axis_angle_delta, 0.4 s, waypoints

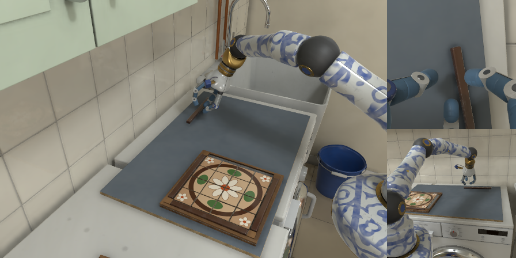R 719 -163 83, 42 19 -89, 75 -62 23, 34, tips 0 -25 147, 21 12 147, -22 12 146. Base. Camera 307 768 651, 36 -75 -55, -90 -44 2

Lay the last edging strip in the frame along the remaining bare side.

position: 6.8 -6.2 -1.9; rotation: 0.07 -0.30 -0.95 21.6; gripper: 3.4; index: 0.0 0.0 0.0; middle: 0.0 0.0 0.1
base: 0.0 0.0 0.0
